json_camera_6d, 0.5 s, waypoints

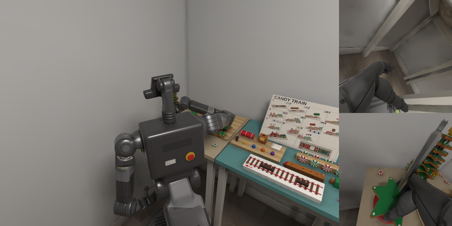R 6 56 1447, -26 89 38, -33 -45 83, 62, tips 15 -6 125, 15 98 126, 6 45 63, -10 43 56, -22 42 51. L -14 581 1375, 97 7 22, 20 15 -97, 96, tips 15 12 123, 21 -106 124, 4 -106 125, -13 -107 122, -28 -104 102. Base. Camera 1670, -6 -87 -49
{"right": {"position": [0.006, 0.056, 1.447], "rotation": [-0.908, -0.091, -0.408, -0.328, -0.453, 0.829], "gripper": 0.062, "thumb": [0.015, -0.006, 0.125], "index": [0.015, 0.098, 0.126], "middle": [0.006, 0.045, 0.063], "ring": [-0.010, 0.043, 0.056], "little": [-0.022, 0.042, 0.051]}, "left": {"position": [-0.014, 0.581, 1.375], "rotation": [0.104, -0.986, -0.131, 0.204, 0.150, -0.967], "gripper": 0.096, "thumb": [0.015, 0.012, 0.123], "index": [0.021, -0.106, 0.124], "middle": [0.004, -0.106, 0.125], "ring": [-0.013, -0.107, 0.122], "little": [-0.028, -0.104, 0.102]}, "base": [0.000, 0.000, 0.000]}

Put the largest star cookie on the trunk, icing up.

{"right": {"position": [0.005, 0.052, 1.445], "rotation": [-0.908, -0.091, -0.408, -0.327, -0.453, 0.829], "gripper": 0.065, "thumb": [0.015, -0.008, 0.124], "index": [0.015, 0.101, 0.126], "middle": [0.006, 0.045, 0.063], "ring": [-0.010, 0.043, 0.056], "little": [-0.021, 0.041, 0.051]}, "left": {"position": [-0.014, 0.581, 1.375], "rotation": [0.104, -0.986, -0.130, 0.203, 0.149, -0.968], "gripper": 0.096, "thumb": [0.015, 0.012, 0.123], "index": [0.021, -0.106, 0.124], "middle": [0.004, -0.106, 0.125], "ring": [-0.013, -0.107, 0.122], "little": [-0.028, -0.104, 0.102]}, "base": [0.000, 0.000, 0.000]}
